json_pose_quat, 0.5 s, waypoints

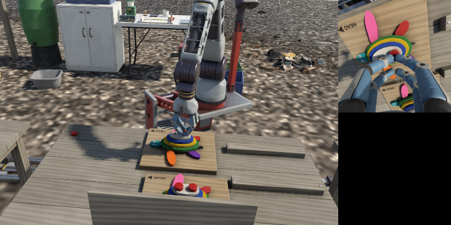R 596 -325 121, 0 0 -100, 73 68 0, 2, tips 18 -9 146, 18 9 146, -18 9 146, -18 -8 146. Camera 1434 -826 752, -77 40 -49, 45 89 2
{"arm": {"position": [0.596, -0.325, 0.121], "rotation": [0.001, 0.400, 0.916, -0.001], "gripper": 0.002, "thumb": [0.018, -0.009, 0.146], "index": [0.018, 0.009, 0.146], "middle": [-0.018, 0.009, 0.146], "ring": [-0.018, -0.008, 0.146]}}

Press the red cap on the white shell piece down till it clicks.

{"arm": {"position": [0.596, -0.324, 0.109], "gripper": 0.003, "thumb": [0.018, -0.010, 0.147], "index": [0.018, 0.009, 0.147], "ring": [-0.018, -0.009, 0.147]}}
